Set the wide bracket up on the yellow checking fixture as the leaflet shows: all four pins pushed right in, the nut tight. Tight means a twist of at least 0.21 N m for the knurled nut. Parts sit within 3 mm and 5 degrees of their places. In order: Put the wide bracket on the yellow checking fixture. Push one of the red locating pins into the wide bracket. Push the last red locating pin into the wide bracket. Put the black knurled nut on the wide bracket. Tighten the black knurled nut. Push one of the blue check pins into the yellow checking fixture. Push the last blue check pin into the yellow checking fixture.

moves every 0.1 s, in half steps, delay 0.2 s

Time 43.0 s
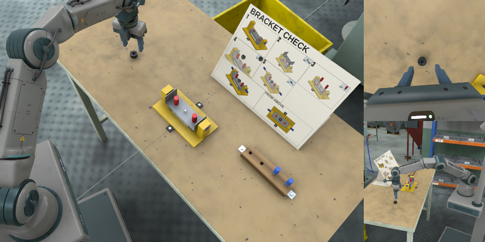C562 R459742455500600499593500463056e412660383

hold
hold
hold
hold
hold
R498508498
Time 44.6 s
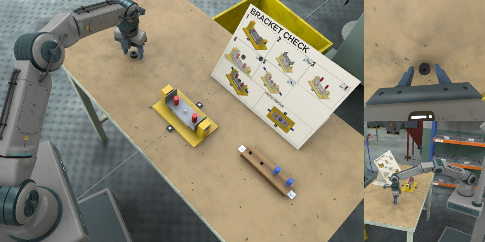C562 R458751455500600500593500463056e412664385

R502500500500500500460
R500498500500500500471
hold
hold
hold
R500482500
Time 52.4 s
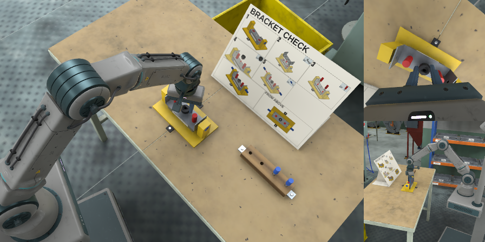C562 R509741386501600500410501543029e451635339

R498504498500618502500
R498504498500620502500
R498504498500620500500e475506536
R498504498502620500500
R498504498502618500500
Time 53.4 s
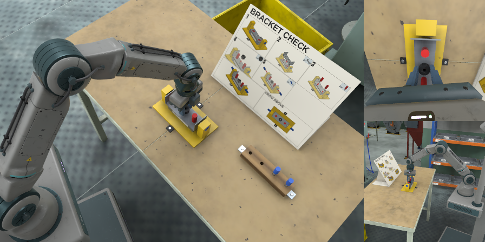C562 R509741386500600500579500561029e440637353

R498506500500618500500
R498506500500618500500
R500506500500620500500
R500506500500620500500
R500506500502620500500
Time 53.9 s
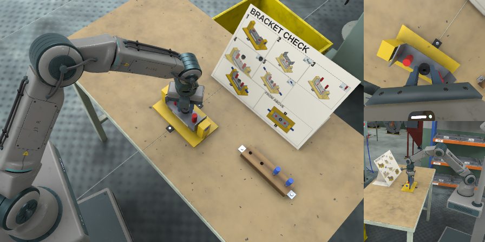C562 R508741386500600500593499464029e435641361

R500506500502614500500
R500506500500590500500
R500506500500562500500e487520524
R500506498500546502500e484528530
R499508496498542502500e469558557
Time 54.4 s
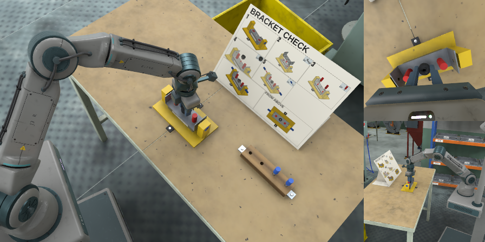C562 R508741386501600500533500406029e430645367

R501510494498542502500e455602585
R501508496498536500500e452630591
R502506498498522498500e468598561
hold
hold
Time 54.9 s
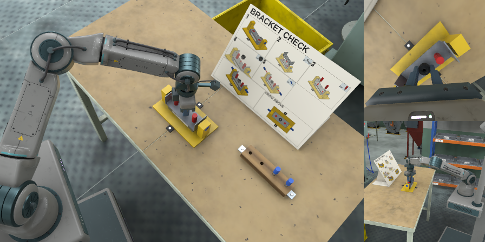C562 R508741387500600500506500400029e422665383

R502506498500500500511
hold
hold
R500500500500468500500
R500500500500424500500e503484492
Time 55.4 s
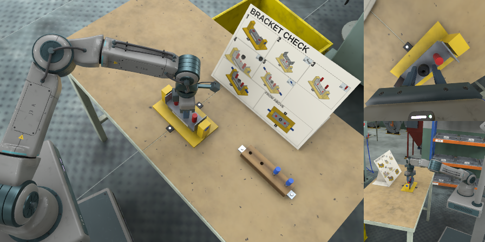C562 R508742386500600500507500400040e422667384

R500498500500392500500
R498498500500384498500
R500498500500382498500e506470483
R500500498500382500500
R500500500498382500500
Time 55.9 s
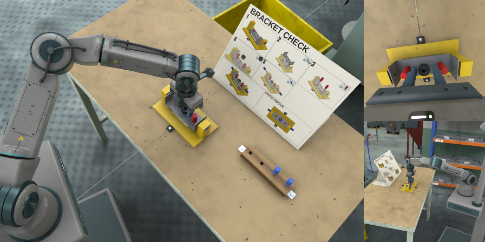C562 R508742386501600500584499446040e423660380

R500498500500382500500e509472481
R498498500500382500500
R500500500500384500500
R502498500500384500500
R500500500500382500500e515474478
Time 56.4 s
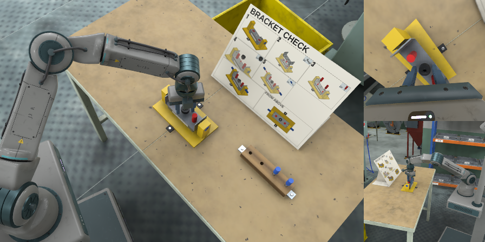C562 R508742386500600500594500535040e426653375

R500500500500382500500
R498500500500382500500
R500498500500384500500
R500498500500384500500e517478474
R500498502500382500500
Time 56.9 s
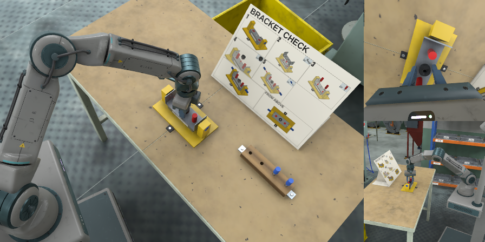C562 R508742386500600500519500598040e430646368

R500500500500382500500
R500498500500382500500
R500500498500384500500e517482474
R500498500500384498500
R500500500500382498500
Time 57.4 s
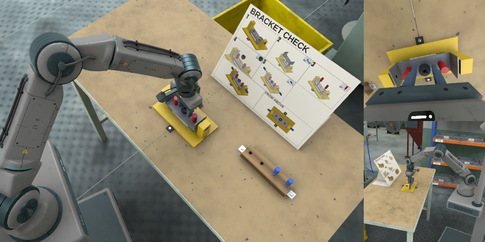C562 R508742386500600500426500568040e435641361

R500498500500382500500
R500500500498382500500
R500498500500384500500e519490473
R500498500500384500500
R500498500500384500500
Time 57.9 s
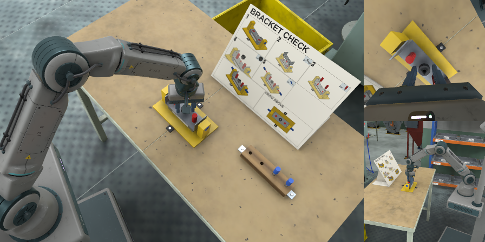C562 R508741386500600500404500472040e440637353

R500500500500382500500
R500500500500382500500
R500500500500382500500e519496475
R500498500500384500500
R500500500500384500500
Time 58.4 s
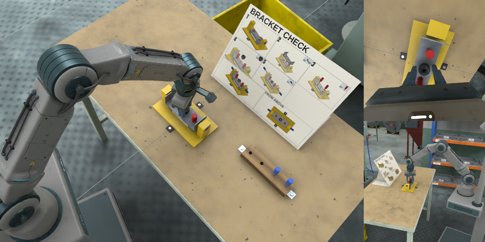C562 R508741386500600500473500404040e446635346

R500498500500416500500
R500500500500460500500
hold
R500500500
R502500498502500500500
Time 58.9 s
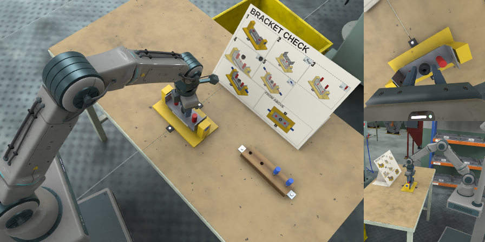C562 R508741386500600499531499405040e449635342

hold
hold
R500500502500500500460
hold
hold
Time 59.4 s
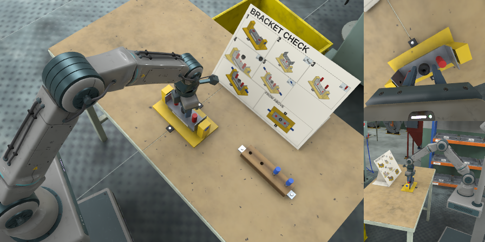C562 R508741386500600500531500405029e449635341

hold
R500500500500514500500
R500500500500554500500
R500500500500594500500e478502527
R500500500500614500500
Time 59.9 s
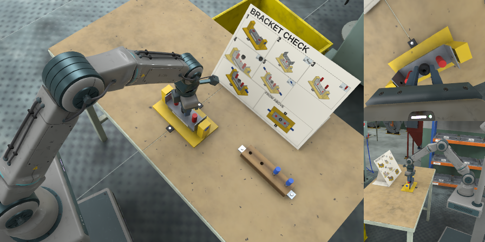C562 R508741386500600500517500401029e448635342

R498500500500618500500
R498500500500618500500
R498500500500618500500
R500500500500616500500e476510534
R500500500500616500500
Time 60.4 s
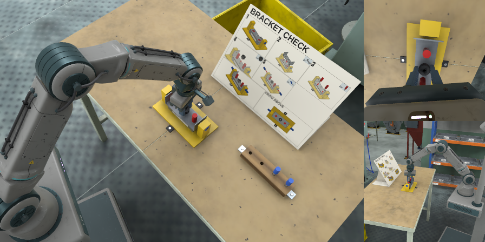C562 R508741386501600500426500433029e443636350

R500500500500618500500
R500500500502618500500
R500500500502618500500e478514531
R500500500502616500500
R500500500500616500500
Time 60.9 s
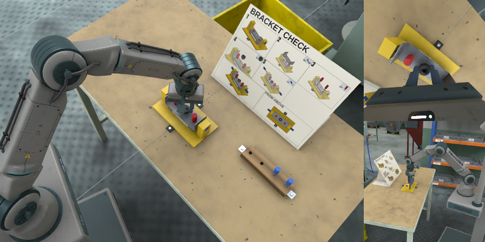C562 R508741386500600500404500528029e437639357

R500500500500618500500
R500500500500618500500e478520533
R500500500500618500500
R500500500500618500500
R500500500502618500500e480526531
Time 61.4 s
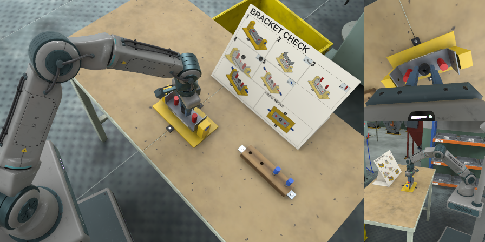C562 R508741386501600499484501599029e432643365

R500500500502616500500
R500500500500616500500
R500500500500618500500
R500500500502618500500e484530528
R500500500502618500500
